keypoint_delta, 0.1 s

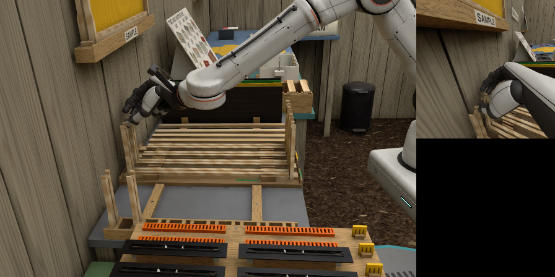R -235 375 984, -76 64 12, -6 -25 97, 31, tips 21 40 176, 34 92 178, 9 94 178, -14 58 87, -31 57 80. Base. Camera 537, -2 42 91, 100 5 0

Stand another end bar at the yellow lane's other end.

R500495499500501496500499505t500500500i500500500m500500500r500500503l501498504 B500500500
